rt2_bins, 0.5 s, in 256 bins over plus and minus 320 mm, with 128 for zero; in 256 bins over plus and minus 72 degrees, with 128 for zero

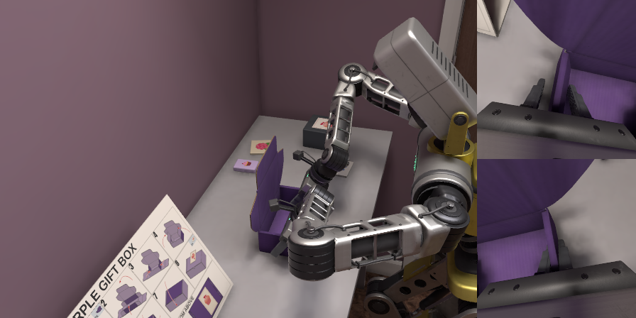R 435 -68 25, 55 0 -83, 1 -100 1, 9. L 427 141 32, 51 0 -86, 1 -100 0, 45. Base. Camera 132 1065 960, 33 -77 -55, -94 -34 -7

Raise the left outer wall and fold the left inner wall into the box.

0 128 128 128 128 128 128 199 131 131 131 149 115 127 227 128 128 128
